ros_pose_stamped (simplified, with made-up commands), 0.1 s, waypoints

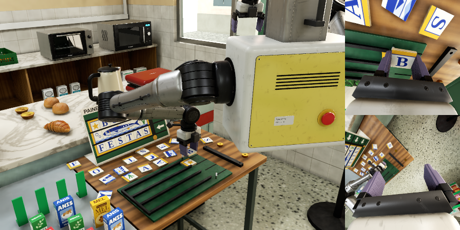R 507 -60 544, 20 0 -98, 0 -100 0, 94. L 392 201 57, 0 0 -100, 57 -82 0, 49. Base. Camera -724 388 697, 92 -10 -39, -12 -99 -2
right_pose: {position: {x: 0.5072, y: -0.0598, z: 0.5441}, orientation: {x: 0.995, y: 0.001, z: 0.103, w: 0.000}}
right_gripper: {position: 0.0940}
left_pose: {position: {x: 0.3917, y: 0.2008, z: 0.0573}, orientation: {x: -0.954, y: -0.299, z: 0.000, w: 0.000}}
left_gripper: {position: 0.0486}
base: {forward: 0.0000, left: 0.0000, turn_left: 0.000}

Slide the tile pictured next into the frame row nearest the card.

right_pose: {position: {x: 0.5075, y: -0.0597, z: 0.5435}, orientation: {x: 0.995, y: 0.001, z: 0.096, w: 0.000}}
left_pose: {position: {x: 0.3906, y: 0.1623, z: 0.0449}, orientation: {x: -0.955, y: -0.297, z: 0.000, w: 0.000}}
left_gripper: {position: 0.0396}
base: {forward: -0.0002, left: 0.0002, turn_left: -0.001}
